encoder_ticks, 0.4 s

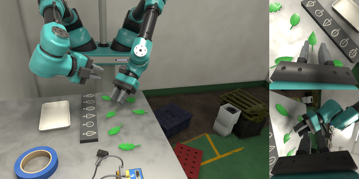R joints -8 69 37 41 100 -18, 740 -17 175, -45 78 -43, -21 37 90, 22. L joints -5 53 87 75 13 66, 742 57 55, 56 -53 -64, -68 -73 0, 28. Camera 1424 16 504, -85 14 -51, 13 99 5
1958,2829,2467,2514,3187,1840,22,1987,2649,3035,2898,2198,2798,28

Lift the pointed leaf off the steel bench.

1958,2829,2468,2515,3187,1840,22,1989,2674,3016,2925,2195,2772,16
